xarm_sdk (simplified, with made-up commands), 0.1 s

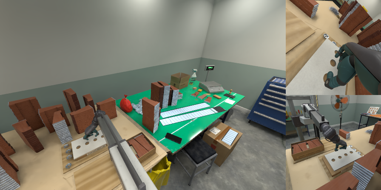R 818 -59 104, -1 -1 -100, 18 98 -1, 29, tips 15 15 107, 16 81 108, 6 37 87, -9 31 79, -18 32 70. Base. Camera 22 107 904, 63 -62 -48, -70 -71 0
arm.set_servo_cartesian([817.7, -58.7, 104.4, -179.6, -0.6, 169.9])
arm.set_gripper_position(267)
arm.move_thumb(15.2, 14.5, 107.3)
arm.move_index(15.5, 81.0, 108.2)
arm.move_middle(6.1, 36.5, 86.7)
arm.move_ring(-8.6, 31.4, 78.6)
arm.move_little(-18.3, 32.3, 70.4)
base.move(0.0, 0.0, 0.0)

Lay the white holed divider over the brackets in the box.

arm.set_servo_cartesian([818.1, -58.7, 104.0, -179.6, -0.5, 169.9])
arm.set_gripper_position(268)
arm.move_thumb(15.3, 14.3, 107.2)
arm.move_middle(6.1, 35.9, 87.2)
arm.move_ring(-8.6, 31.7, 78.0)
arm.move_little(-17.7, 32.8, 70.7)
base.move(26.0, 3.4, 0.0)
